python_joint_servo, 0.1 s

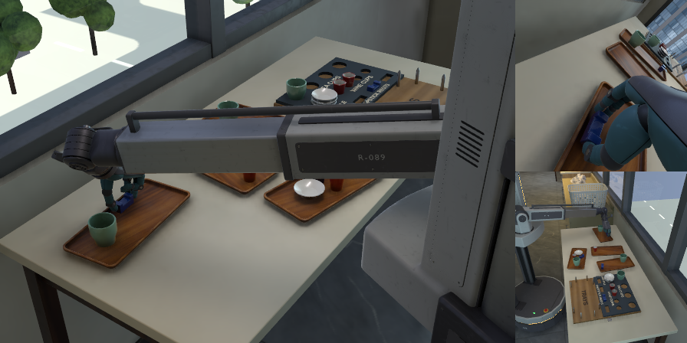R joints -44 80 300 -36 -90 106, 673 450 850, 1 0 -100, 52 -86 0, 45, tips 15 16 122, 24 76 123, 7 76 123, -8 29 70, -16 30 61. Torso joints 680. Base. Camera -565 811 1755, 72 -42 -56, -51 -86 -2
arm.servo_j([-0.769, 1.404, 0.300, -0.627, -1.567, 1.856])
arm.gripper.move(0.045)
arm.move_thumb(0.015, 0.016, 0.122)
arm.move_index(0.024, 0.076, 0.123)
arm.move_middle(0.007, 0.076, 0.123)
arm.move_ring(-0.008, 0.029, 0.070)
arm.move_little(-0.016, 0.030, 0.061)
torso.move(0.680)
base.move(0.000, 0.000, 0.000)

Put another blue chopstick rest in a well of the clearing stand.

arm.servo_j([-0.768, 1.418, 0.297, -0.627, -1.577, 1.846])
arm.gripper.move(0.031)
arm.move_thumb(0.016, 0.031, 0.119)
arm.move_index(0.023, 0.069, 0.122)
arm.move_middle(0.006, 0.069, 0.122)
arm.move_ring(-0.008, 0.028, 0.066)
arm.move_little(-0.016, 0.030, 0.059)
